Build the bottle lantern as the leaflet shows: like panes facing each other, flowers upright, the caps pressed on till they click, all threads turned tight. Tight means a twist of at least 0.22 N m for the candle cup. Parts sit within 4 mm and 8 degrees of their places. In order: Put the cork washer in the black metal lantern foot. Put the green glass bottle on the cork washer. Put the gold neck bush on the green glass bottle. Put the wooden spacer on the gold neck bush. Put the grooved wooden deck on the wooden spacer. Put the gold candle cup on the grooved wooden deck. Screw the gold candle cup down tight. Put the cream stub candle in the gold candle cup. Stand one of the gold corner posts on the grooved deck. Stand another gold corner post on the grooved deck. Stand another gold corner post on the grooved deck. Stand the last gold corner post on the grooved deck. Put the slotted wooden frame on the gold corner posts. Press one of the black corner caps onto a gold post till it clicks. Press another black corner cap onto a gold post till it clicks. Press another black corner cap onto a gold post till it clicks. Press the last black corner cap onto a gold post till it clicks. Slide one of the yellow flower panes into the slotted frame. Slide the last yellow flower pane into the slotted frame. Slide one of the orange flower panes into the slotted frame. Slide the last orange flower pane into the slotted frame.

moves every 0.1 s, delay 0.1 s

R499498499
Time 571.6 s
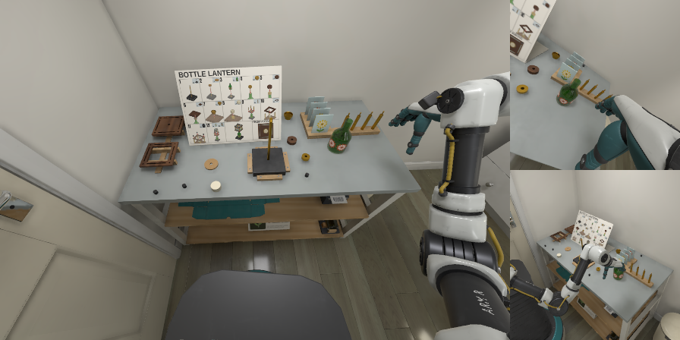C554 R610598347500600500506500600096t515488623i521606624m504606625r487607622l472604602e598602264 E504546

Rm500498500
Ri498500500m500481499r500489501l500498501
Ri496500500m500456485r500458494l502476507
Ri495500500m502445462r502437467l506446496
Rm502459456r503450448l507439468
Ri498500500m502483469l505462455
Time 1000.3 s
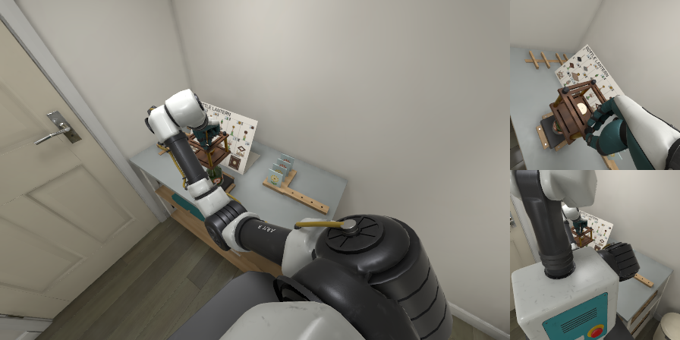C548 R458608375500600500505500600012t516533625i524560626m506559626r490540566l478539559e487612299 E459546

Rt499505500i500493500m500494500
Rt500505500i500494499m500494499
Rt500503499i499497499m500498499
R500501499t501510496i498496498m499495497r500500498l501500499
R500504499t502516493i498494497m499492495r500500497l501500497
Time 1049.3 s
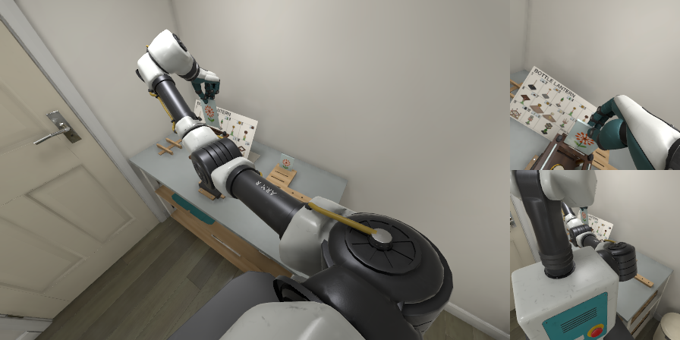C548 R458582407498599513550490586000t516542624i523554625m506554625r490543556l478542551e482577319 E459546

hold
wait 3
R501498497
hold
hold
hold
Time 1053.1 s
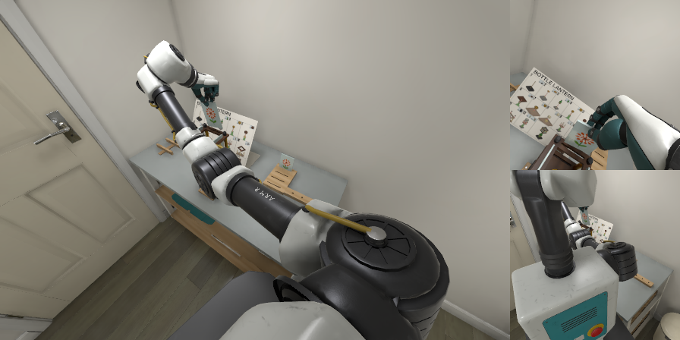C548 R458584406503598520547481587000t515542624i524554625m506554625r490543556l478542551e481582317 E459546

hold
R500497499
hold
hold
hold
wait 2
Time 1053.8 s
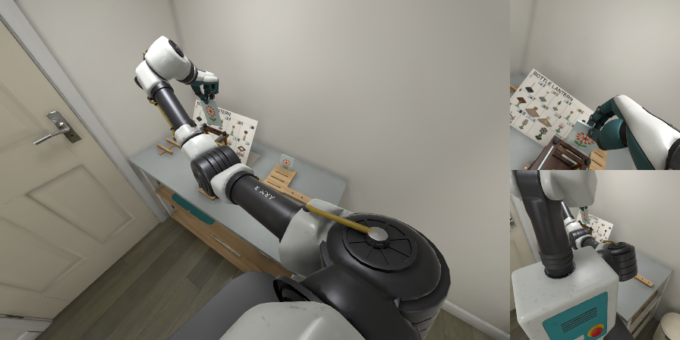C548 R458582406503598520547481586000t515542624i524554625m506554625r490543556l478542551e481581317 E459546

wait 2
R500504498498503501500
R501510499497506502500
R501510499
R500505499499502501500
R500502498t505545469i493477487
R500502498
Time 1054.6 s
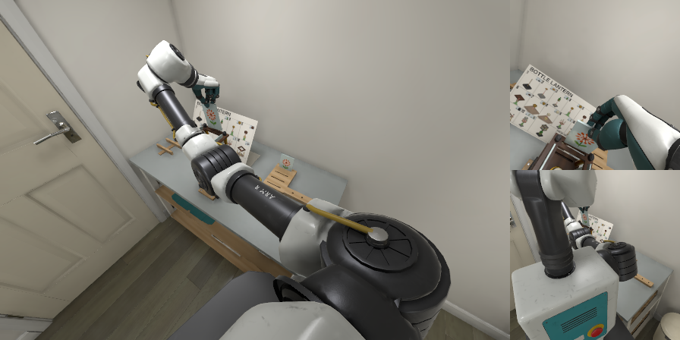C548 R458586406502599517551485584000t515542624i524554625m506554625r490543556l478542551e481581317 E459546

R500503498
R500503498
R500503498
R499502499
R499500499
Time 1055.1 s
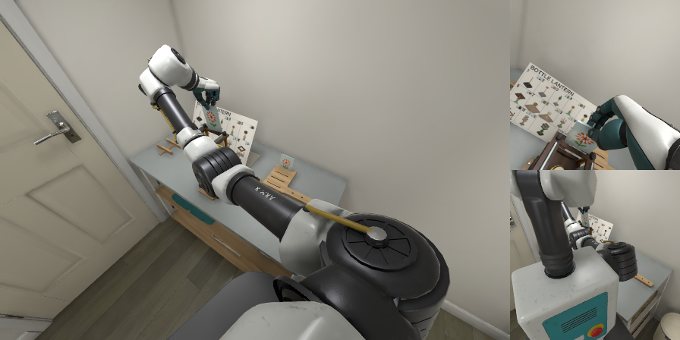C548 R458588406502599516551485584000t515542624i525554625m506554625r490543556l478542551e482582317 E459546

hold
hold
R500498498
R499499498
R499501498
R500502498
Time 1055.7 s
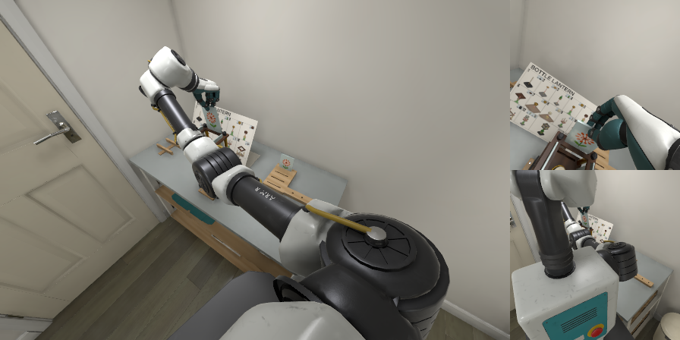C548 R458589407502599516551485584000t515542624i525554625m506554625r490543556l478542551e482582317 E459546

R504504497502500503500
R507505495504500506500
R509507493505500508500
R508507493505500507500
R505505495
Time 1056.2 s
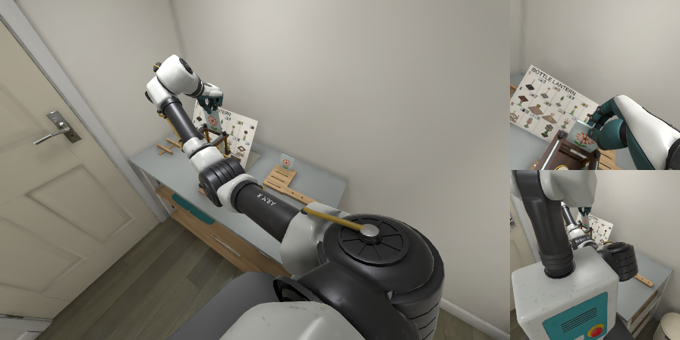C548 R460592405494598521552485584000t515542624i525554625m506554625r490543556l478542551e484590316 E459546

R502503497501500502500
hold
hold
hold
R500511498
R500525498i493476486m498474481
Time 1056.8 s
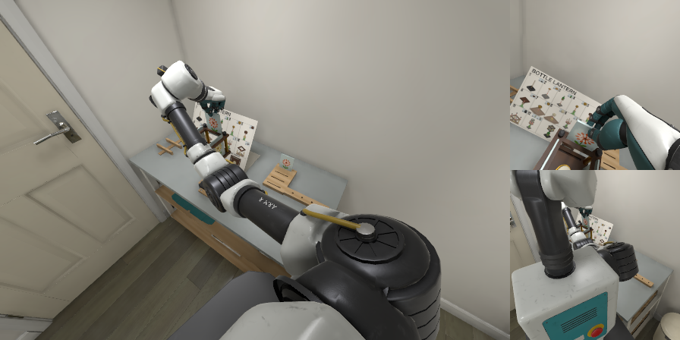C548 R460594405492597522553485584000t515542624i525554625m506554625r490543556l478542551e486594315 E459546

R500536498
R500533498500501500500
R500522498
R500510498
hold
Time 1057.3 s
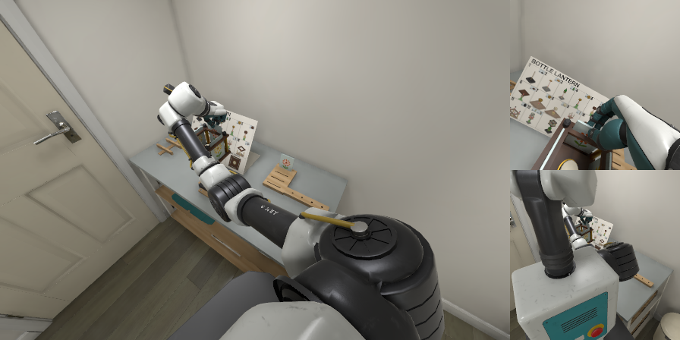C548 R460608405492597522554486583000t515542624i524554625m506554625r490543556l478542551e488601311 E459546

hold
hold
R500499498
R500500498500499500500
hold
R500499498
